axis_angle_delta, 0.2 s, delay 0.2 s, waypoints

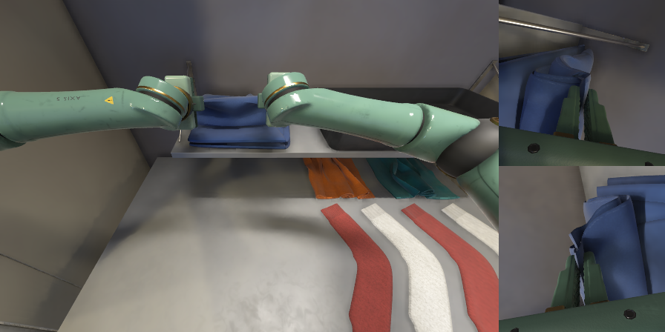R 639 -64 369, 93 1 -38, -38 0 -93, 7. L 635 152 364, 92 0 -38, 38 1 92, 7. Base. Head 0 43. Camera 150 0 577, 73 0 -68, 0 -100 0

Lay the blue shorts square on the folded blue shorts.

right position: -0.8 -0.1 -0.8; rotation: -0.03 0.99 -0.16 0.9; gripper: 0.4
left position: -0.8 0.0 -0.9; rotation: -0.01 1.00 -0.03 1.0; gripper: 0.7
base: 0.0 0.0 0.0
head: -0.1 0.1
